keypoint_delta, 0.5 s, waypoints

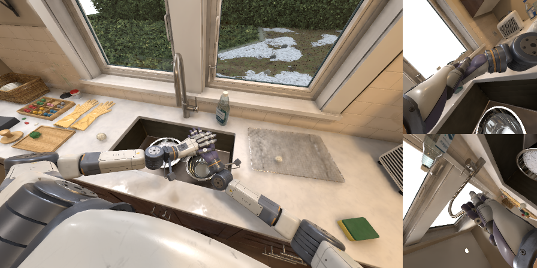R 13 421 401, -23 -88 41, -42 47 77, 29, tips 56 104 74, 27 143 97, 4 153 102, -17 143 101, -39 121 88. L 1 542 362, 52 81 29, -71 59 -39, 29, tips 56 -104 75, 27 -142 99, 4 -154 102, -18 -144 98, -39 -121 88. Base. Head 22 48. Camera 1549, 0 74 67, 100 0 0

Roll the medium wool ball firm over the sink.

R500500501502497496498502503t500500500i500500500m501501499r500502497l499502497 L470501526502498500496504497t500500500i500499498m500501500r500501501l500498497 B500500500
